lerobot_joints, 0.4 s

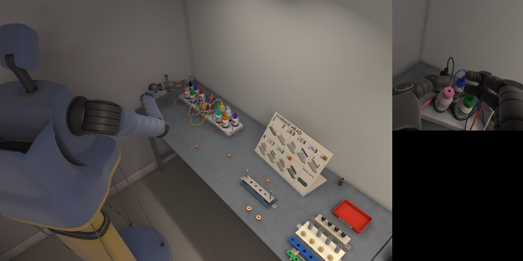R joints 40 4 -50 56 67 -45 87, 1075 -209 197, 75 -60 -29, -50 -79 36, 26, tips 0 -25 159, 15 23 160, -15 24 160. Torso joints 926. Base. Camera -585 -845 1402, 67 24 -70, 23 -97 -10
{"j1.pos": 40.0, "j2.pos": 4.4, "j3.pos": -50.0, "j4.pos": 56.4, "j5.pos": 67.3, "j6.pos": -45.2, "j7.pos": 87.0, "grip.pos": 17, "thumb_x.pos": 0.0, "thumb_y.pos": -24.9, "thumb_z.pos": 158.9, "index_x.pos": 15.2, "index_y.pos": 23.4, "index_z.pos": 160.1, "middle_x.pos": -15.2, "middle_y.pos": 23.6, "middle_z.pos": 159.9, "t1.pos": 926.0, "forward.pos": 0.0, "left.pos": 0.0, "turn_left.pos": 0.0}

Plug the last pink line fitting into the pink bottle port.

{"j1.pos": 42.1, "j2.pos": 7.2, "j3.pos": -53.0, "j4.pos": 63.5, "j5.pos": 68.3, "j6.pos": -62.3, "j7.pos": 62.5, "grip.pos": 17, "thumb_x.pos": 0.0, "thumb_y.pos": -25.0, "thumb_z.pos": 159.0, "index_x.pos": 15.2, "index_y.pos": 23.6, "index_z.pos": 160.0, "middle_x.pos": -15.2, "middle_y.pos": 23.9, "middle_z.pos": 159.8, "t1.pos": 925.4, "forward.pos": 0.0, "left.pos": 0.0, "turn_left.pos": 0.0}
